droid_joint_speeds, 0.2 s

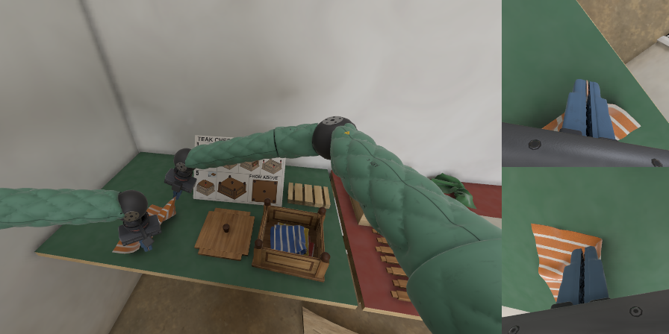R joints 86 10 -107 81 89 -49 -91, 821 221 99, 11 37 -92, -26 -89 -38, 2. L joints 95 57 -123 123 72 -67 91, 605 289 78, 3 6 -100, -36 93 5, 2. Torso joints 757. Camera 152 -6 730, 79 -10 -60, -13 -99 0

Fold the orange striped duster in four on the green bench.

[-0.02, 0.17, -0.09, 0.17, -0.09, 0.26, 0.04, 0.98, -0.06, -0.16, 0.00, 0.02, -0.07, -0.02, 0.36, 0.98, -0.019]
